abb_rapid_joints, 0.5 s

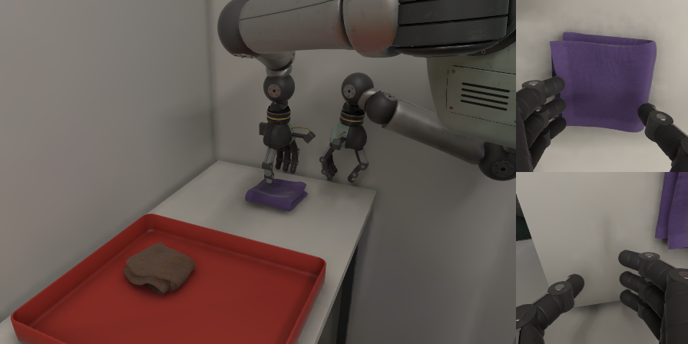R joints 3 9 -24 115 22 -111 -17, 449 -148 878, 8 1 -100, 93 35 8, 35, tips 0 -27 145, 23 25 147, 0 25 146, -23 25 146. L joints 82 1 -105 64 -70 -1 81, 568 -26 879, 2 -3 -100, -30 95 -4, 72, tips 0 46 145, 23 -45 147, 0 -44 147, -23 -45 147. Torso joints 819. Base. Camera -138 696 1357, 66 -61 -43, -68 -74 0
T_ROB_R: MoveAbsJ [2.9,8.7,-23.9,115.3,22.2,-111.0,-17.0], vmax, fine, tool0;
T_ROB_R: g_MoveTo 35.0;
T_ROB_R: Set_thumb [0.0,-27.3,144.7];
T_ROB_R: Set_index [23.0,25.1,146.7];
T_ROB_R: Set_middle [0.0,25.5,146.4];
T_ROB_R: Set_ring [-23.0,25.2,146.4];
T_ROB_L: MoveAbsJ [81.9,1.0,-105.5,63.7,-70.1,-0.7,81.3], vmax, fine, tool0;
T_ROB_L: g_MoveTo 72.4;
T_ROB_L: Set_thumb [0.0,45.7,145.1];
T_ROB_L: Set_index [23.0,-44.5,146.8];
T_ROB_L: Set_middle [0.0,-44.4,147.0];
T_ROB_L: Set_ring [-23.0,-44.5,146.8];
Set_torso [819.0];
Set_base [0.0,0.0,0.0];

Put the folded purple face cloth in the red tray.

T_ROB_R: MoveAbsJ [2.9,8.7,-24.0,115.3,22.2,-111.0,-17.0], vmax, fine, tool0;
T_ROB_R: g_MoveTo 35.2;
T_ROB_R: Set_thumb [0.0,-27.4,144.6];
T_ROB_R: Set_index [23.0,25.3,146.7];
T_ROB_R: Set_middle [0.0,26.1,146.5];
T_ROB_R: Set_ring [-23.0,25.3,146.3];
T_ROB_L: MoveAbsJ [82.1,3.8,-104.8,67.7,-70.6,-1.7,82.1], vmax, fine, tool0;
T_ROB_L: g_MoveTo 75.0;
T_ROB_L: Set_thumb [0.0,47.6,145.0];
T_ROB_L: Set_index [23.0,-45.7,146.8];
T_ROB_L: Set_middle [0.0,-45.6,146.9];
T_ROB_L: Set_ring [-23.0,-45.7,146.8];
Set_base [0.0,-0.1,0.0];
